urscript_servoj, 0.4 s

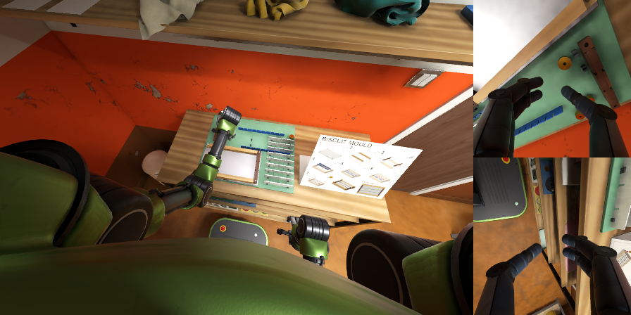R joints 1 -49 140 0 -109 -1, 187 -222 879, 38 0 -93, 93 0 38, 31, tips 0 -25 145, 12 24 147, -12 24 147. L joints -12 18 88 -31 -80 -121, 622 157 907, 6 -7 -100, 69 73 -1, 28, tips 0 23 145, 12 -22 147, -12 -22 147. Torso joints 676. Base. Camera 94 11 1662, 45 8 -89, 18 -98 0
servoj([0.0093, -0.8466, 2.4437, -0.0053, -1.9063, -0.0118]) # right
rq_move(192) # right
set_thumb([0.000, -0.025, 0.145]) # right
set_index([0.012, 0.024, 0.147]) # right
set_middle([-0.012, 0.024, 0.147]) # right
servoj([-0.2048, 0.3082, 1.5413, -0.5398, -1.4001, -2.1175]) # left
rq_move(198) # left
set_thumb([0.000, 0.023, 0.145]) # left
set_index([0.012, -0.022, 0.147]) # left
set_middle([-0.012, -0.022, 0.147]) # left
set_torso([0.676])
set_base([0.000, 0.000, 0.0000])

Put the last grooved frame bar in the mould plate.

servoj([0.0090, -0.8476, 2.4437, -0.0052, -1.9053, -0.0115]) # right
servoj([-0.0951, 0.6087, 1.0141, -0.6968, -1.5575, -1.5330]) # left
set_thumb([0.000, 0.022, 0.145]) # left
set_index([0.012, -0.022, 0.146]) # left
set_middle([-0.012, -0.021, 0.147]) # left
